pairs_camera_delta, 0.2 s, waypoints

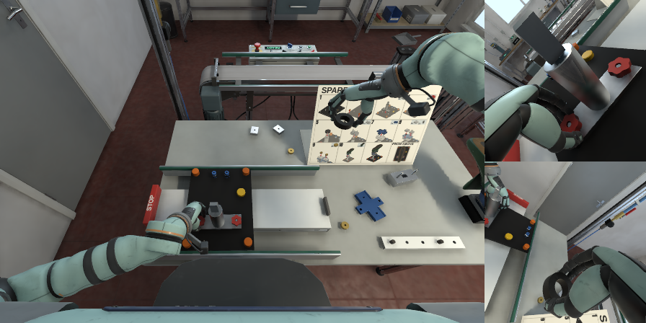R 251 -103 528, 0 57 82, -87 -41 28, 38, tips 13 13 104, 18 63 105, 3 64 105. L -127 177 642, 6 56 83, -13 83 -55, 24, tips 13 -21 104, 20 -57 105, 6 -58 105. Base. Head 0 54. Camera 718, 0 -57 -82

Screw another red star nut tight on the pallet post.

R: position x=+0 y=+0 z=+0 grip=-15 thumb thumb_x=+1 thumb_y=+17 thumb_z=-3 index index_x=-1 index_y=-10 index_z=-2 middle middle_x=+1 middle_y=-6 middle_z=-2 | L: position x=-2 y=+0 z=+0 rotation rx=+0.7 ry=+10.9 rz=+15.6 grip=-15 thumb thumb_x=+0 thumb_y=-7 thumb_z=-1 index index_x=-1 index_y=+4 index_z=-1 middle middle_x=-1 middle_y=+4 middle_z=-1 | base forward=+0 left=+0 turn_left=+0.0
